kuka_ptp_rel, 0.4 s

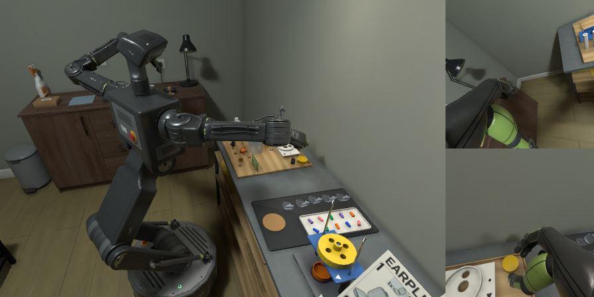R joints 98 56 -120 99 35 -54 142, 607 -340 137, 49 29 -82, 51 -86 0, 36, tips 15 21 124, 24 72 126, 6 72 125, -10 40 66, -21 39 60. L joints 62 114 -34 111 108 -76 7, 314 484 384, 0 0 -100, -100 0 0, 96, tips 15 12 123, 21 -106 124, 4 -106 125, -13 -107 122, -28 -104 102. Torso joints 391. Base. Camera -376 -891 815, 56 62 -55, 73 -68 -3

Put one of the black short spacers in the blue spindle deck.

R: PTP_REL {A1 -9.19, A2 -3.66, A3 1.52, A4 -5.32, A5 -7.38, A6 2.30, A7 7.12}
R: GRIP(36.3)
